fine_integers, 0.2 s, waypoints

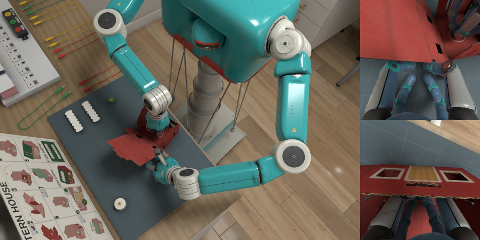R 399 82 23, 3 0 -100, 53 85 2, 0, tips 0 -4 123, 6 0 123, 0 4 123, -6 0 123. L 494 177 38, -3 -71 -71, -73 -47 50, 24, tips 0 17 122, 19 0 123, 0 -20 123, -18 0 123. Base. Camera 707 454 1017, -35 -31 -88, -71 70 4
39878,8220,2261,8650,29911,192,0,0,-371,12288,604,0,12279,0,443,12271,-604,0,12303,49360,17669,3794,21838,-9630,3556,2350,0,1733,12222,1895,0,12324,0,-1958,12341,-1846,0,12278,0,0,0

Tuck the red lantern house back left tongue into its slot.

39873,8226,2111,8644,29918,216,0,0,2513,9796,-3182,0,8390,0,-3244,8383,3267,0,8415,47016,17007,4763,20805,-11062,2864,2574,0,1861,12315,1856,0,12277,0,-1947,12354,-1834,0,12274,14,0,0
